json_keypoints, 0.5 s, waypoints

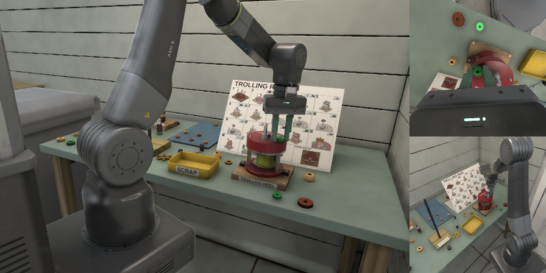R 519 -128 149, 0 0 -100, -65 76 0, 24. Base. Camera -208 -483 417, 70 63 -33, 67 -74 2
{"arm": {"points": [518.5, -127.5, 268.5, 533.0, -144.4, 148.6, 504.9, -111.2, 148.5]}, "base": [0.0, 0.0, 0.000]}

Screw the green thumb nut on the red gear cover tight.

{"arm": {"points": [519.3, -126.9, 268.7, 522.0, -156.1, 148.7, 516.6, -97.8, 148.7]}, "base": [-0.3, -0.1, 0.000]}
